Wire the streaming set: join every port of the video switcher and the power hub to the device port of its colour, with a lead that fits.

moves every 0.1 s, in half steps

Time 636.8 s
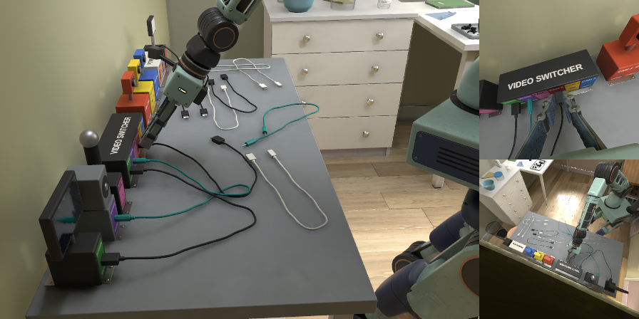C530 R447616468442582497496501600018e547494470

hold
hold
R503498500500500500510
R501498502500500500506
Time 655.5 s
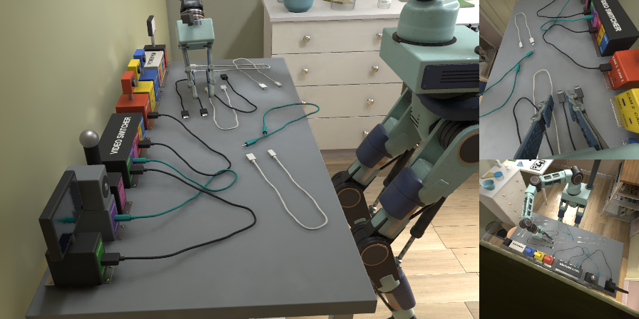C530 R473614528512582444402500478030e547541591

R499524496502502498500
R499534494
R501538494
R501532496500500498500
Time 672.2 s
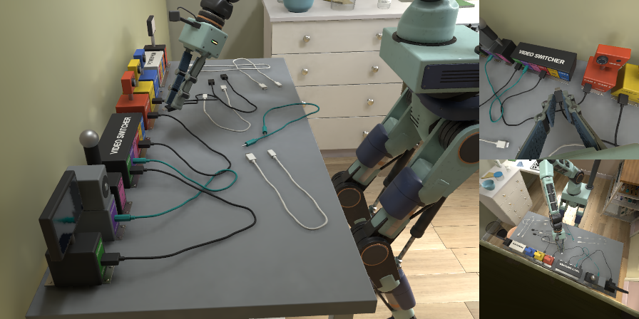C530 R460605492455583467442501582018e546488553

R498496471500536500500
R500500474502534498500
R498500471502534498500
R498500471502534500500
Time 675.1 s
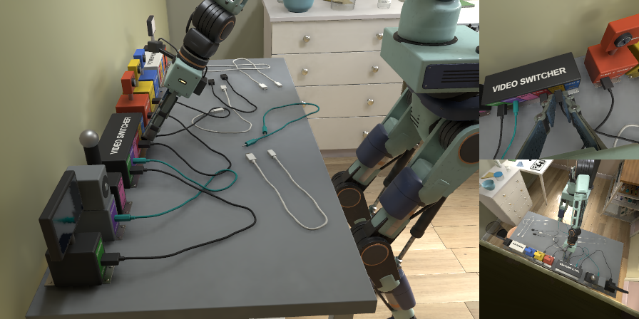C530 R448616477446584497495500600018e543494499

hold
hold
hold
hold
hold
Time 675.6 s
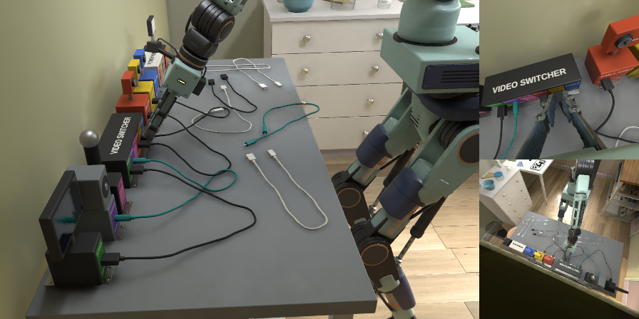C530 R447616477446584497495501600018e543494499

R486494500
R498494502
R502494500
R504494501
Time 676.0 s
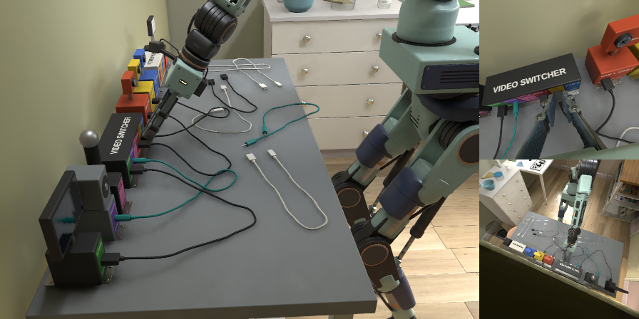C530 R447616477444583496495501600018e545494496

hold
hold
hold
R502492500500500502510
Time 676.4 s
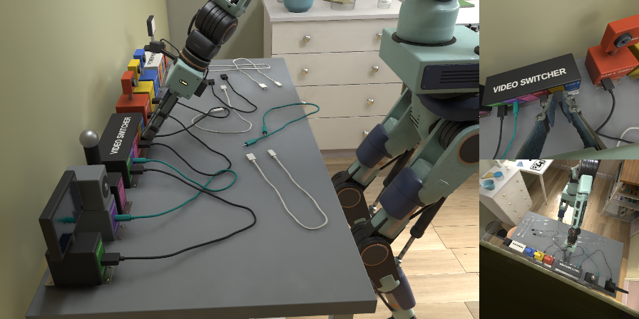C530 R447616477444582496495501600018e545494495

R500492500500500502506
hold
hold
hold
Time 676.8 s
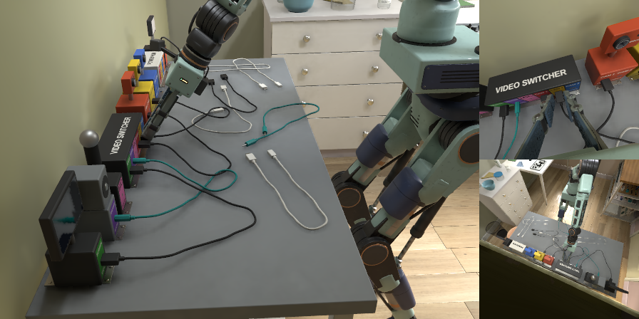C530 R447615477443582496495501600024e546493495

hold
hold
hold
R508488501
R516472502
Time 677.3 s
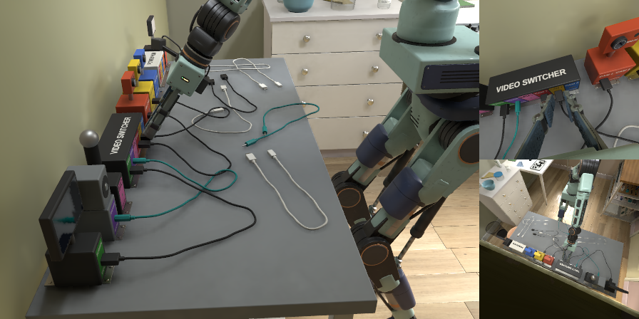C530 R449613477443582496495501600024e547492495

R529452512500506500500
R537442523500512498500
R534456543500522500500
R526484564500532500500
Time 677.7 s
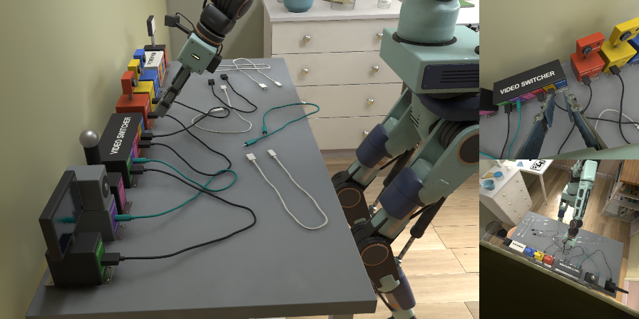C530 R455604483443582501504502600024e555483495

R518500571500536498500
R516500575502538498503
R516502575502536500500
R516504573502536500500
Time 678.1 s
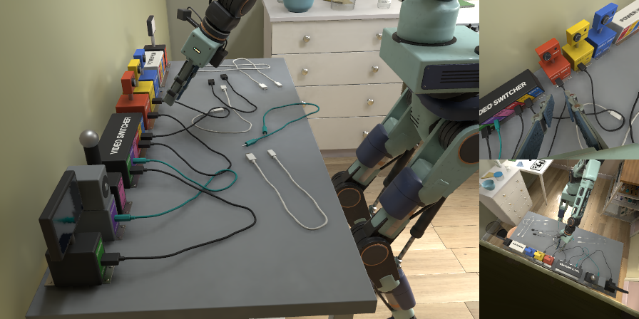C530 R459604501446582518534501594027e558483491

R516502575502538500500
R516502573500538500500
R516502573500536500500
R516502575502536498500
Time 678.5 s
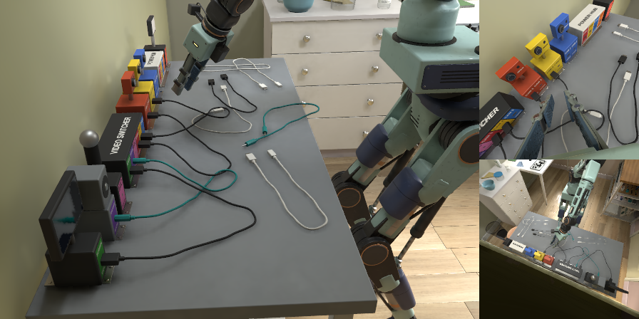C530 R463604517453582533559501581027e558484490

R516502573502536498500
R516502573502536500500
R516502573500536500500
R516502573500538500500
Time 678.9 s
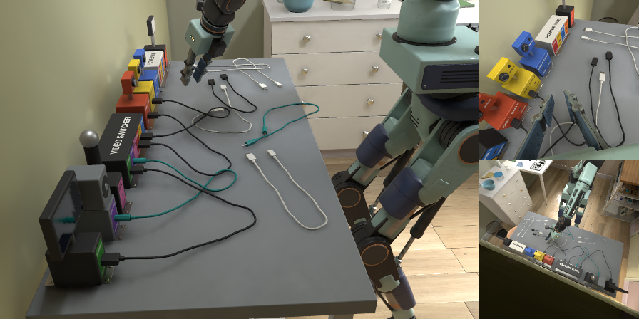C530 R466605531463582543576501565027e554486491

R516502573502538500500
R517502571502536500503
R516502573500536500500
R514504575500536500500
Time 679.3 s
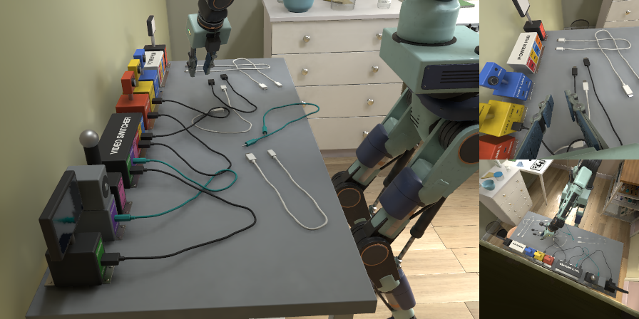C530 R470605549478582553593501537030e550489494

R516506577500536498500
R518510577500532498500
R517522579500526500500
R516532573502520500500e469524532
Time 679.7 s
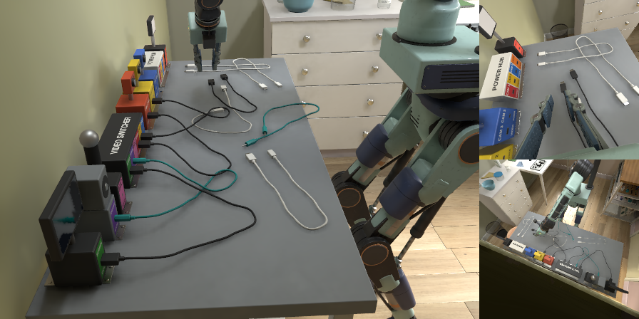C530 R474609566491582556599500515030e543494501

R513530554502510500500e476520525
R508524533
R504512515
hold
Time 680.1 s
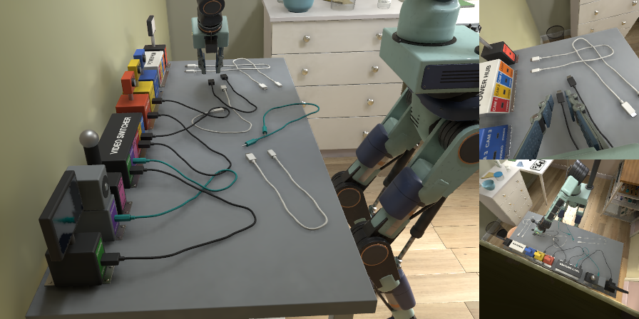C530 R475613573493582557599500513030e539497505

hold
hold
hold
R498512502498502500496
R497524504
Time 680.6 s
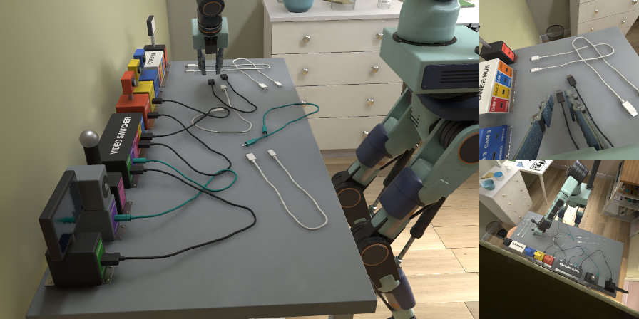C530 R475615573493582556599500512028e539498505

R497534508500502500500
R495536505500502500500
R498532502
R500522500
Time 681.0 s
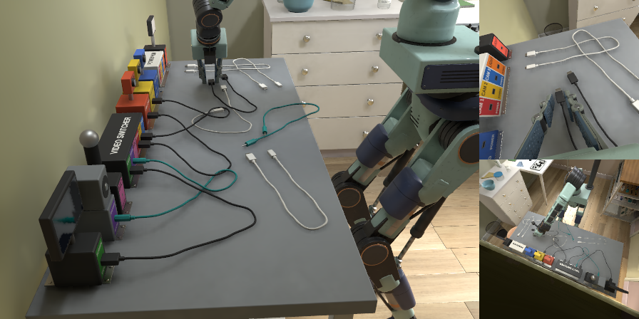C530 R474622574494582557599499511026e535503505

R500512500
R500504500
hold
hold
R500502500500500500474
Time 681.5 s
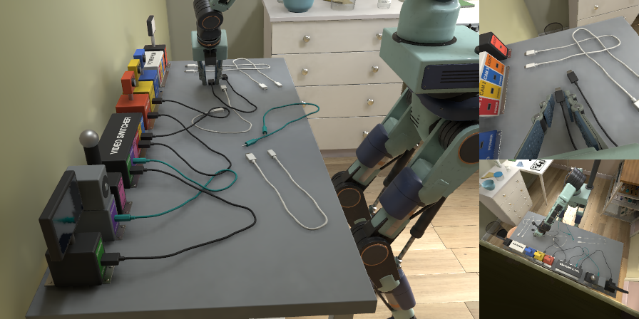C530 R474623574494582557599500511026e535504505

hold
hold
hold
hold
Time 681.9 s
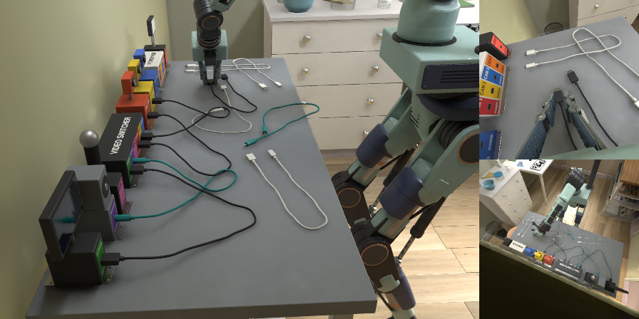C530 R474623574494582557599500511018e535504505

hold
hold
hold
R500484500
R500462500
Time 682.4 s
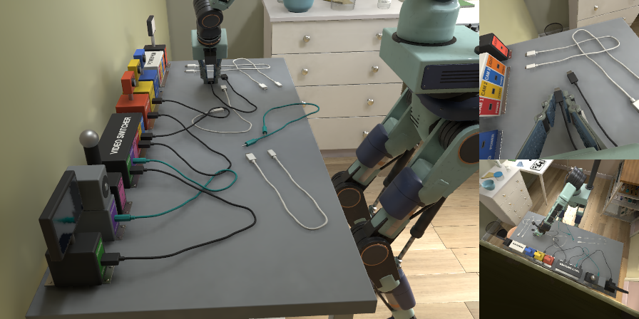C530 R474620574494582557599500511018e535503505

R499432496500498500500
R498418488500494498500
R495430463500482498500
R490456440500472500500
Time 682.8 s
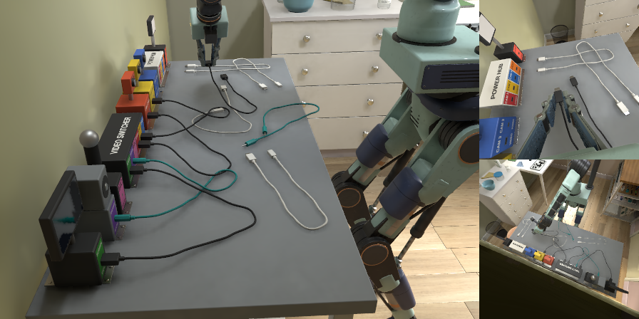C530 R473605568489583555598500521018e542492505

R488480428500466500500
R486494425500464500500
R486500425500462500500
R488500426498464500500
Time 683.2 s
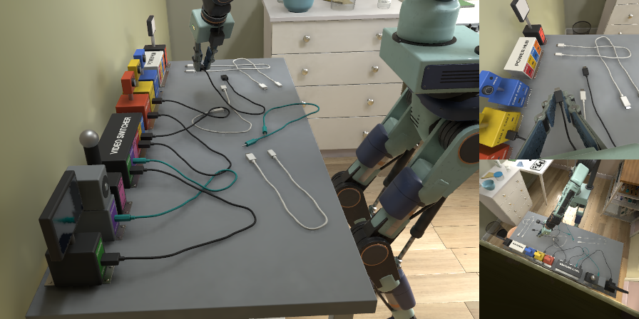C530 R470604552474582550588500547018e550487498

R486500423498464500500
R486500425498462500500
R486502423500462500500
R488500426500464500500
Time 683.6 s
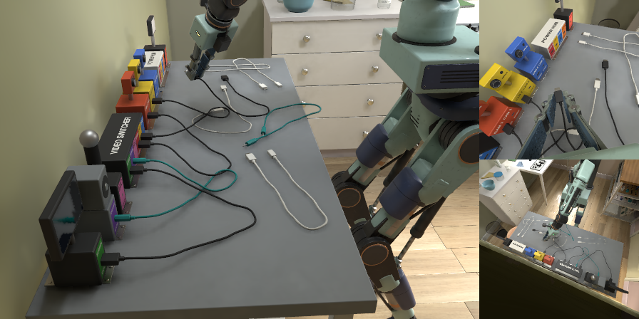C530 R468604535461583541572500570018e555484494

R486500423500462500500
R488500426498464500500
R488500426498464500500
R486500425498462500500
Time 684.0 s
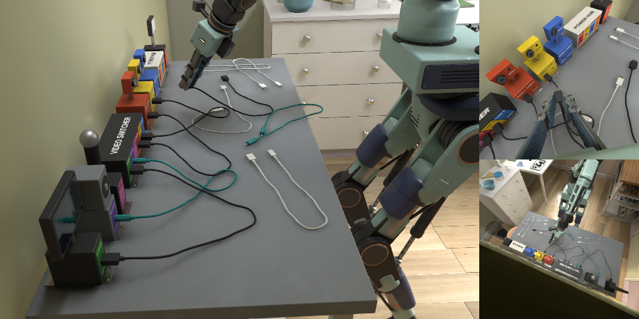C530 R465604518451583528550500587018e558482492

R486500425498462500500
R486500427500464500500
R486500425500464500500
R486500423498462500500
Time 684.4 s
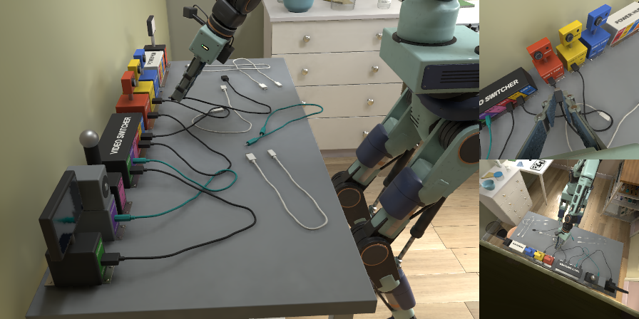C530 R462604502446583514524500597018e559481493

R486500427498462500500
R483508429498464500500
R476528440498472500500
R469548457500480500500
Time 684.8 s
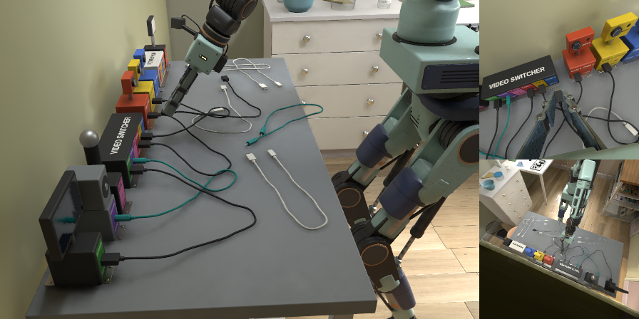C530 R457608488444583500500500600018e555482497

R468554480500488500500
R471548494
R478528499498500502500
R486510500
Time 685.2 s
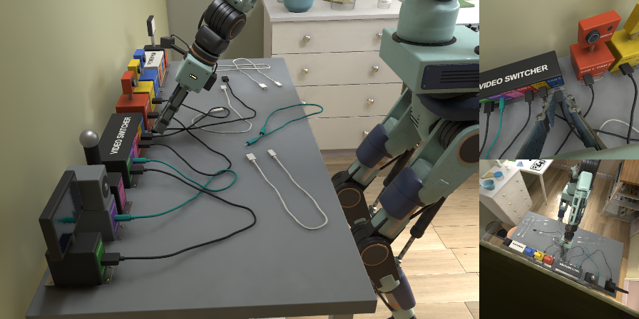C530 R452616486444583498497501600018e547491496

R494500501
R498500502
hold
hold
hold
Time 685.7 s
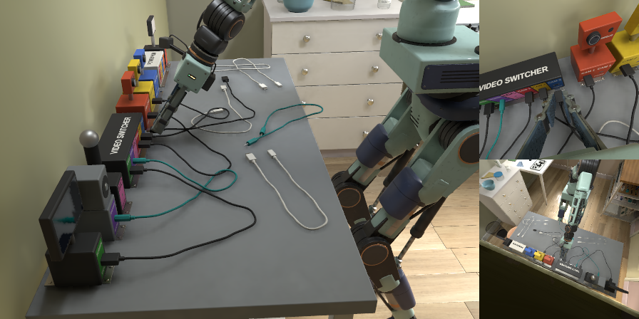C530 R451616486444583497497501600018e547491496

R494500501502500502500
R488498502
R486498500
R488498500
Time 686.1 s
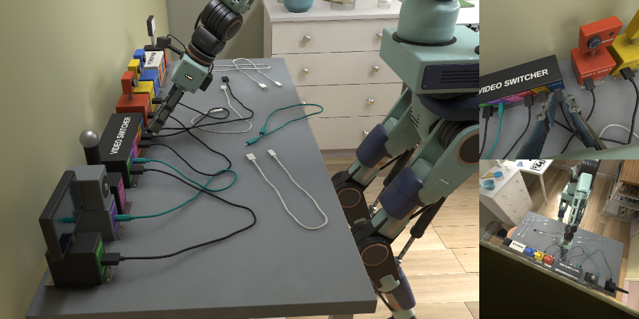C530 R449616486443582498497500600018e546492496

R490500501
R484500500500498502500
R476498499
R472496500500500502500
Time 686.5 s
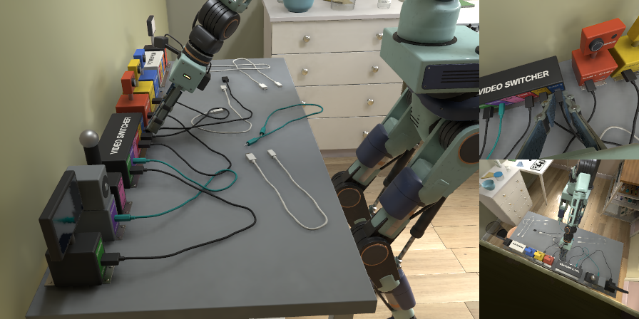C530 R448616486444583498496500600018e545492498

R466494499
R462494499
R462494499
hold
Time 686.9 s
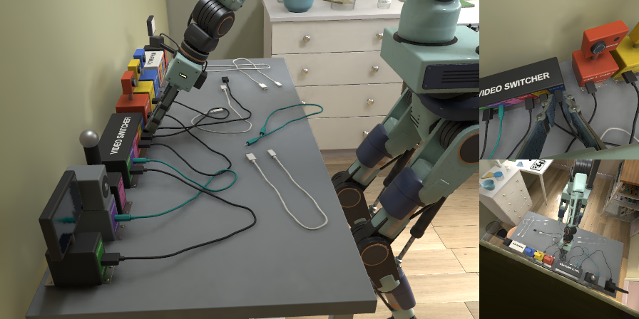C530 R447616486446584499496499600018e543493502

hold
hold
hold
R486494500
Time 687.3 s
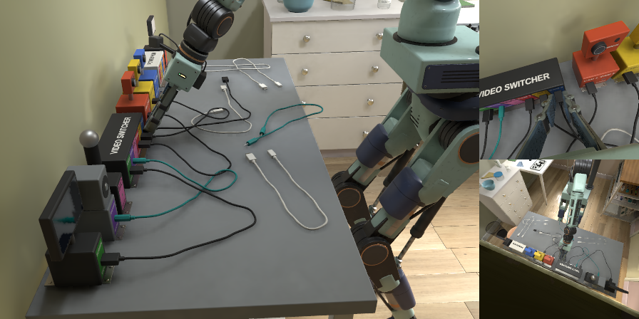C530 R447616486446584498496500600018e543493502

R500494502
R504494503
R504494501
hold
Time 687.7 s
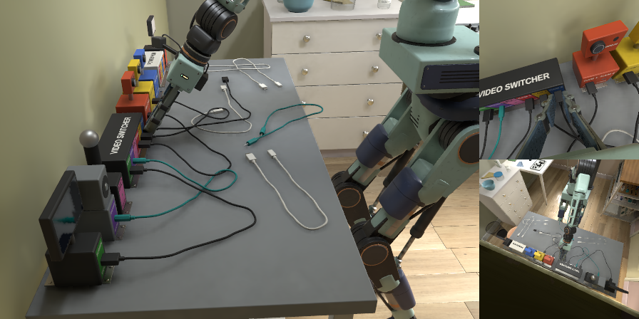C530 R447616486443582498496500600018e545493498

hold
hold
R504492503500500502510
R502492502500500500506
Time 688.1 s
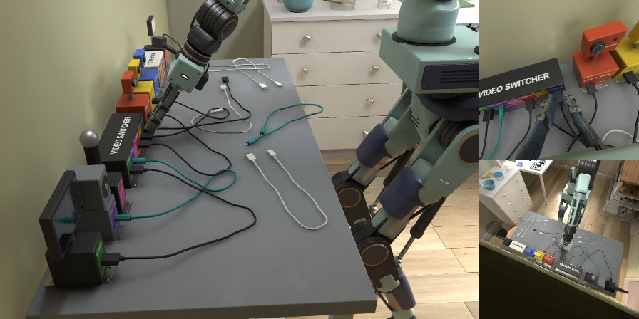C530 R447615486443582498496500600023e545492497

hold
hold
hold
hold
hold
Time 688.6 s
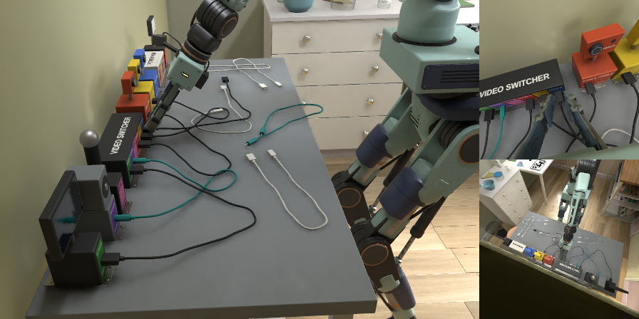C530 R447615486443582498496500600024e545492498

hold
R508488499
R516470500500502500500
R528452504500508500500
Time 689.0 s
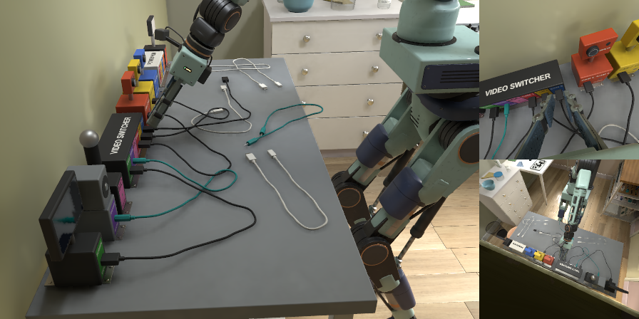C530 R450610486443582498497500600024e547489498

R537446507500516500500e545454496
R535458511500526500500e541468483
R526478514500534498500e530488470
R518496513501536496500e519504464
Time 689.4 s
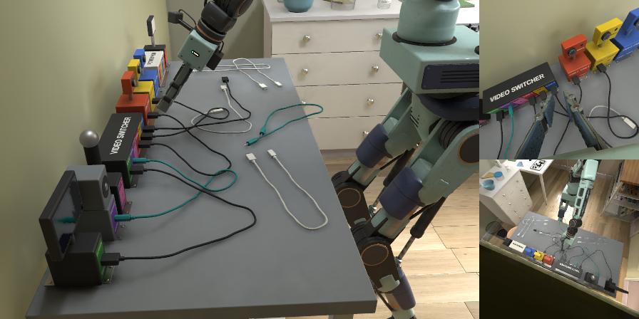C530 R457603489445583510518500598024e556483494

R516500512500538498500e513508465
R516500514500538498500
R516500514500538498500
R516502514500538498500
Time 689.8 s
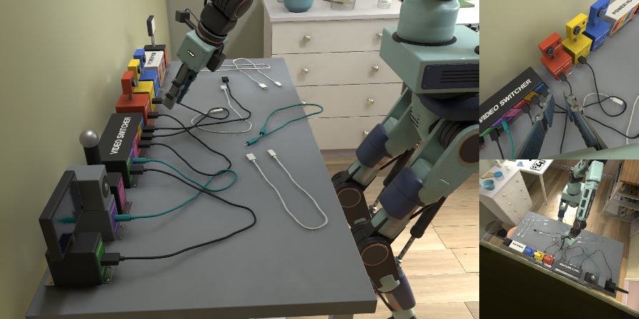C530 R460603492451584524545500589024e558484488

R516502512500538498497
R516500514500538498500
R516502514500536498500
R516502514500536498500
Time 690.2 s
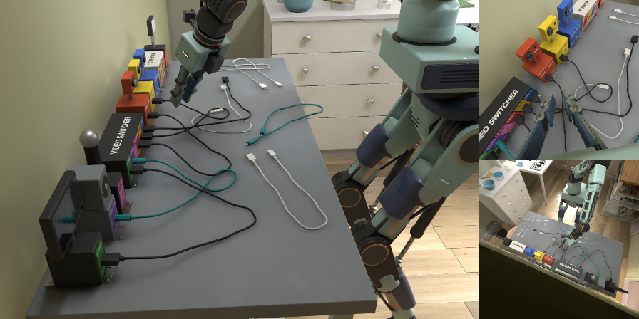C530 R463603494459584536566500575021e557488484

R516500514498536500500
R516500514498538500500
R516500514498538498500
R516502512498538498500
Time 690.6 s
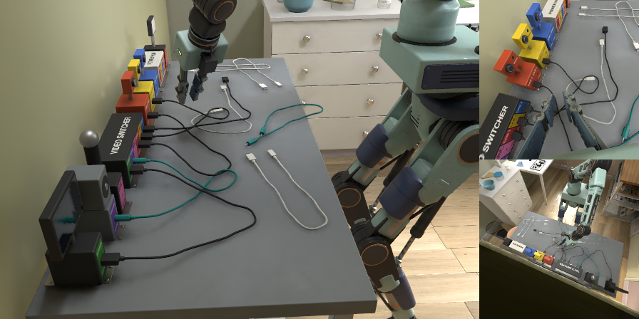C530 R467603497472585544584500554021e555491482

R516502514500536500497
R516500514500536500497
R516500514498538498500
R516500516498538500497
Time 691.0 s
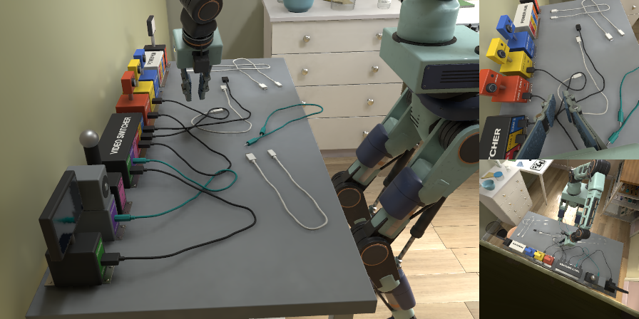C530 R471603500486586550596500528020e552495482

R516502514498536500500
R518500515498538500500
R516500514498538500500
R516500514498536500500
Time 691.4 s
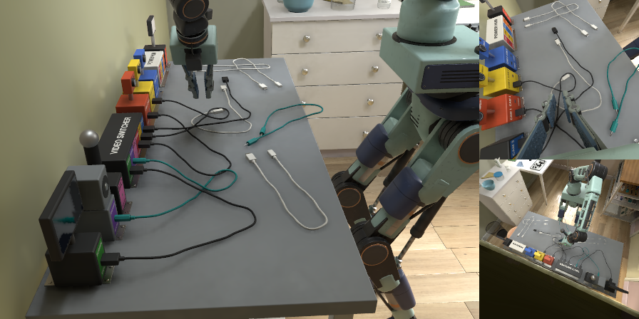C530 R475604504502587550600500496018e549499483

R516500514498536500500
R518502515498538500500
R518502515500538500500
R520504517500536500500
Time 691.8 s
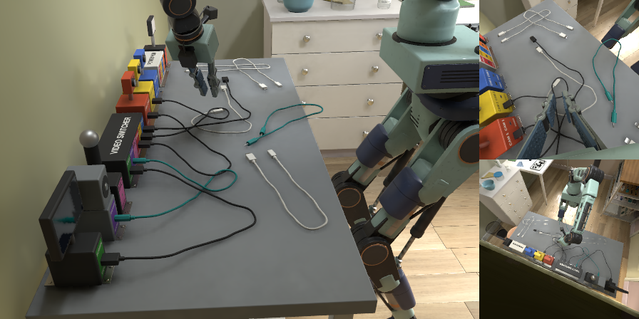C530 R479604507515587547595500468018e545502485

R522508519498536500497
R529520526498534500497
R536530529498528500500
R533530525500516502500
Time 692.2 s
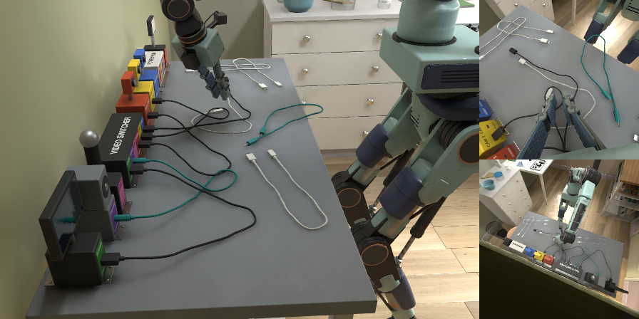C530 R485608512525588541586500448015e543503488

R524524519500506502500
R513514508
R504506503
hold
R500500500
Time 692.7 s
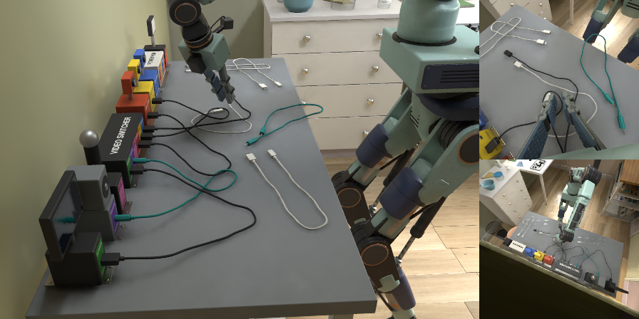C530 R488611515526588540584500446015e544502488

hold
hold
R498514500
R496530499
R496540499
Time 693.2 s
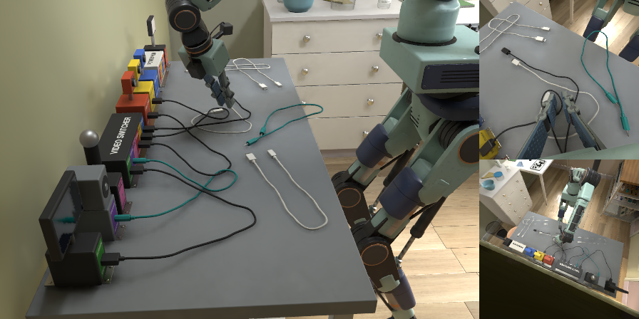C530 R487616515526588540584500446015e542504487

R498538500
R500534500
R500526500500500500500
R500514500
